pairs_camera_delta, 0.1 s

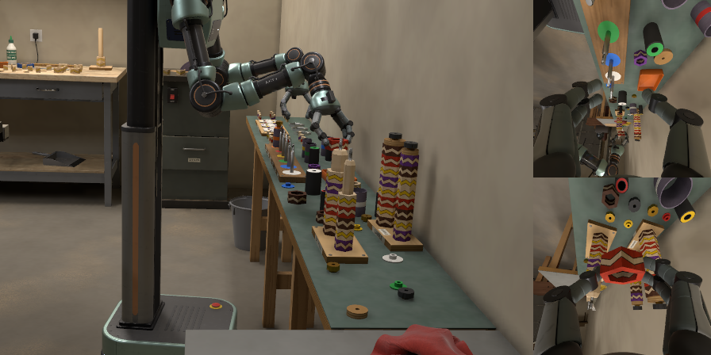R 191 -102 1956, 24 92 -32, 87 -6 50, 49, tips 0 -33 145, 12 34 146, -12 34 147. L 114 -231 2600, 1 93 -36, 100 3 8, 55, tips 0 37 145, 12 -35 146, -12 -35 146. Base. Camera 594, 5 -97 -24

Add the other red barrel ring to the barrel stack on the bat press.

R: position x=+3 y=-24 z=-50 rotation rx=-0.4 ry=+7.3 rz=+1.9 grip=-15 thumb thumb_x=+0 thumb_y=+24 thumb_z=-7 index index_x=+0 index_y=-20 index_z=-5 middle middle_x=+0 middle_y=-20 middle_z=-5 | L: position x=+0 y=+0 z=+0 grip=+1 thumb thumb_x=+0 thumb_y=+0 thumb_z=+0 index index_x=+0 index_y=+0 index_z=+0 middle middle_x=+0 middle_y=+0 middle_z=+0 | base forward=+0 left=+0 turn_left=+0.0
